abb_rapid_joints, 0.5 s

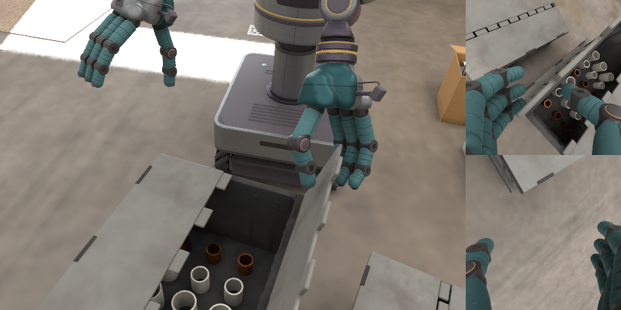R joints 31 48 14 119 54 -33 -49, 663 -371 675, 37 -16 -92, 73 -55 39, 202, tips 0 -116 233, 37 116 234, 0 116 234, -37 116 235. L joints 22 73 28 96 48 -46 54, 852 148 619, 56 10 -83, 62 -71 33, 70, tips 0 50 232, 37 -48 234, 0 -48 235, -37 -48 234. Torso joints 24. Camera 1496 84 1213, -73 -16 -66, -23 97 2
T_ROB_R: MoveAbsJ [30.7,47.6,14.2,119.2,53.8,-32.9,-49.5], vmax, fine, tool0;
T_ROB_R: g_MoveTo 201.7;
T_ROB_R: Set_thumb [0.0,-116.3,233.0];
T_ROB_R: Set_index [36.8,115.8,234.4];
T_ROB_R: Set_middle [0.0,116.0,234.4];
T_ROB_R: Set_ring [-36.8,116.1,234.6];
T_ROB_L: MoveAbsJ [22.2,72.5,27.6,95.9,48.2,-46.1,53.7], vmax, fine, tool0;
T_ROB_L: g_MoveTo 70.0;
T_ROB_L: Set_thumb [0.0,50.4,231.7];
T_ROB_L: Set_index [36.8,-47.9,234.2];
T_ROB_L: Set_middle [0.0,-47.8,234.6];
T_ROB_L: Set_ring [-36.8,-48.1,234.2];
Set_torso [23.8];

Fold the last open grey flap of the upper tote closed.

T_ROB_R: MoveAbsJ [35.8,40.3,12.4,122.4,50.4,-26.4,-54.6], vmax, fine, tool0;
T_ROB_R: Set_thumb [0.0,-120.0,231.7];
T_ROB_R: Set_index [36.9,116.8,234.1];
T_ROB_R: Set_middle [0.0,117.0,234.1];
T_ROB_R: Set_ring [-36.9,117.1,234.3];
T_ROB_L: MoveAbsJ [7.8,74.4,23.6,91.3,64.6,-52.3,27.8], vmax, fine, tool0;
T_ROB_L: g_MoveTo 70.1;
T_ROB_L: Set_thumb [0.0,50.8,231.7];
T_ROB_L: Set_index [36.9,-47.4,234.7];
T_ROB_L: Set_middle [0.0,-48.1,234.5];
T_ROB_L: Set_ring [-36.9,-45.0,233.3];
